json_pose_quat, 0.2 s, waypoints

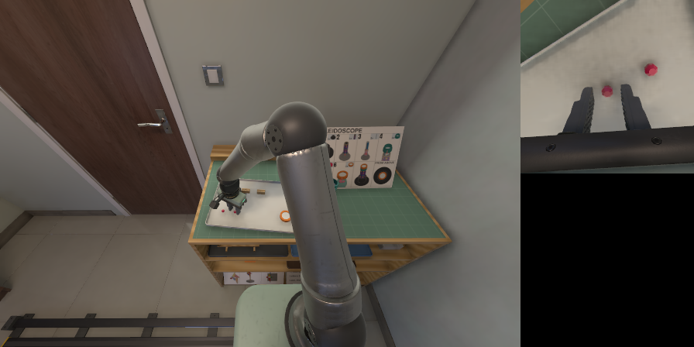R 427 257 29, -1 0 -100, 51 86 0, 30. Camera 13 149 689, 69 -1 -72, -1 -100 0
{"arm": {"position": [0.427, 0.257, 0.029], "rotation": [0.003, -0.262, -0.965, 0.000], "gripper": 0.030}}

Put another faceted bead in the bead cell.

{"arm": {"position": [0.427, 0.257, 0.021], "rotation": [0.002, -0.263, -0.965, 0.000]}}
